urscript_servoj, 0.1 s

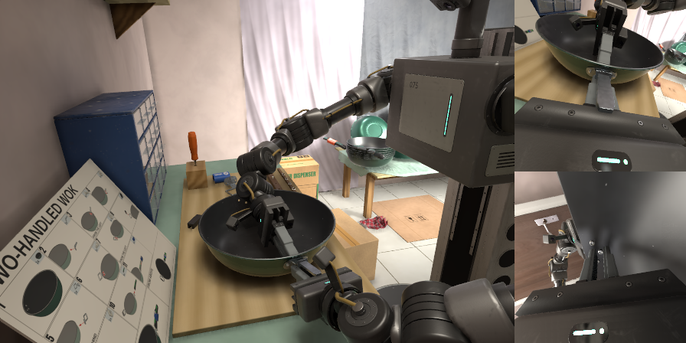R joints 69 -2 -79 56 -39 30 -45, 555 212 77, -19 93 -32, 9 -30 -95, 12. L joints 76 60 -109 92 4 43 -115, 546 249 66, 19 -95 -24, -98 -20 0, 7. Torso joints 596. Base. Camera 695 733 475, -14 -92 -36, -98 17 -5
servoj([1.2029, -0.0300, -1.3701, 0.9786, -0.6721, 0.5204, -0.7797]) # right
rq_move(226) # right
servoj([1.3210, 1.0542, -1.9108, 1.6088, 0.0691, 0.7447, -2.0144]) # left
rq_move(239) # left
set_torso([0.596])
set_base([0.000, 0.000, 0.0000])

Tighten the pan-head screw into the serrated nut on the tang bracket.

servoj([1.2440, -0.0138, -1.5036, 1.0110, -0.5167, 0.5691, -1.1479]) # right
servoj([1.3218, 1.0536, -1.9112, 1.6090, 0.0682, 0.7434, -2.0145]) # left
rq_move(254) # left
set_base([0.000, 0.000, 0.0004])
